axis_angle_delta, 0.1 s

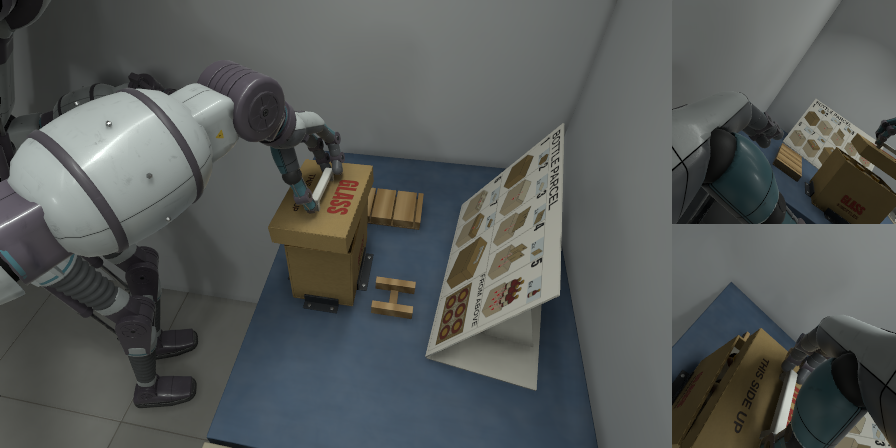R 598 -352 264, 26 -15 -95, 49 87 0, 80, tips 21 10 153, 30 113 155, 5 107 154. L 407 45 145, 29 -91 -28, -94 -23 -24, 119, tips 21 13 152, 30 -130 154, 6 -130 154. Camera 528 -943 776, 11 69 -72, 98 -20 -3

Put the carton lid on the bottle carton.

right position: 1.2 2.7 -0.8; rotation: 0.00 0.00 1.00 5.5; gripper: 6.5; thumb: 0.1 1.3 -0.1; index: -0.1 -1.1 0.0; middle: 0.1 -0.2 0.0
left position: 0.0 0.0 -0.1; rotation: -0.34 0.84 -0.43 0.1
